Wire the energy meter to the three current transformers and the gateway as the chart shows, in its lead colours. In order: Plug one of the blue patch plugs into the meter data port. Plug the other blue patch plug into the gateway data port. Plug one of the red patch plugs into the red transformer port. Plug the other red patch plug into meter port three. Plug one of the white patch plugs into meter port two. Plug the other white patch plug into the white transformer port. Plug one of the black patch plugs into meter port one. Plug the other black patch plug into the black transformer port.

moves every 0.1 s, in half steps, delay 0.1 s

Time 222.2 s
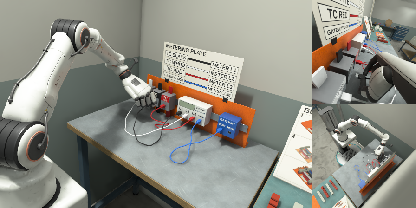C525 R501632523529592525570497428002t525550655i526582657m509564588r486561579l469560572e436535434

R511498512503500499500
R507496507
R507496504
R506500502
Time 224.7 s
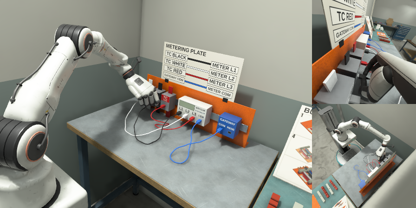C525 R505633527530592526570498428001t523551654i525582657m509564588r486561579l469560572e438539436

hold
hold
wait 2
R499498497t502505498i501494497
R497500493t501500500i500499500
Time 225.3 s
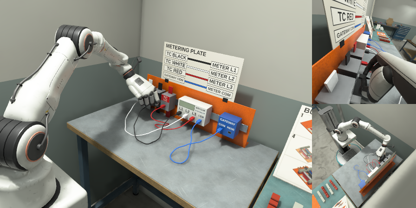C525 R505632527530592527570498428001t523551653i525582657m509564588r486561579l469560572e438539437

R497500493500502500500t500499500i500501500
R495500492t500499500i500502500
R490500486501502503500t500498500i500503500
R485500479502504504500
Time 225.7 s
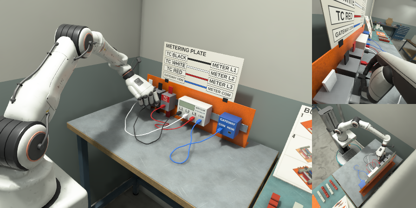C525 R504633527530592526569498428004t524549654i525584657m509564588r486561579l469560572e438539436

R487498480503504502500t499499500
R488500485502504501500t500499500i500501500m500498506r500498505l501498504
R494500491m500497510l500499505
Rm499498512r500498510l501497508
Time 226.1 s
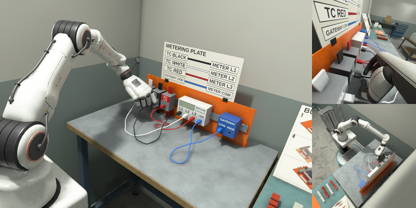C525 R502633523529592527567501426006t523547654i525586657m509563592r486560582l469559574e437536434

Rt501500501m499500509r500498507l500499504
Rm500501507r500500505l500499503
Rt501503501i500496500m500500505r500499505l501499505
Rt500505500i500494499m500500503
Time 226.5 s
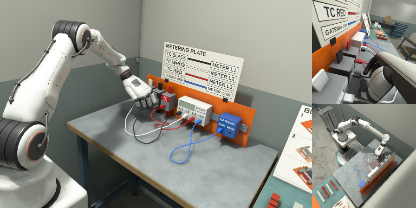C525 R502633523529592527567501426006t524547655i525587657m509562604r486558590l469557580e437536434

R499500497l501499504
Rt500504500i501494500
Rt500503500
R501498498t500503500i500495500
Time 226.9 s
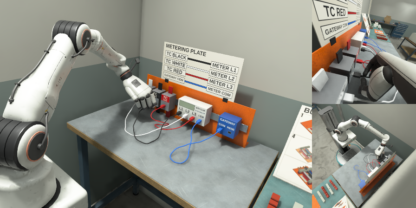C525 R502634523529592527567501426000t524552655i526580657m509561605r486557594l470556585e437536434

R503496499t500504500i500494500
R504496501t500504500i500494499
R505496503t500499500i501494499
R507496507t501505497i501494496m500500499r500500499l500500499
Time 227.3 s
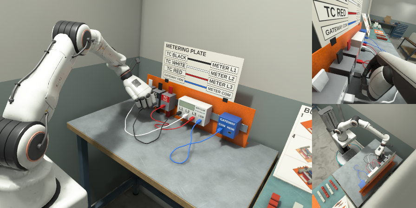C525 R502633523529592527567501426000t523555656i526577658m509561605r486557594l470556585e437536435

R511496512502500501500t502509495i502490494m500500496r500500496l501500496
R513496513502502501500t504514494i503487492m500500495
R515496514500504500500t504513495m500500495r500500496l501501496
R517494518m500500495r500500496l501501496
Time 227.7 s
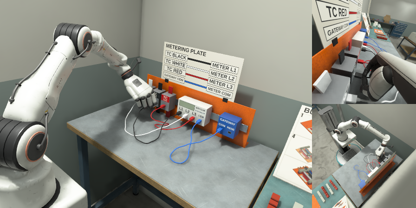C525 R503634525529592527565501424000t521556653i527577657m509562601r486557590l470556581e437538436

R519494519501502498500m500500496r500500496
R513496513m500500496r500501496l500501497
Rm500500496r500501496l500501497
R507496507500496500500
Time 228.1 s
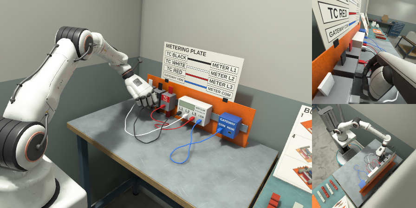C525 R504633526530592526563501423000t520557653i528577657m509562596r486557585l470557577e438541438

R504496501500494500500m500500496r499501496l500501497
R501496498499492502500
R501496496499494502500m500501497r499501498l500501498
R501496496m500502498r500502498l500501498
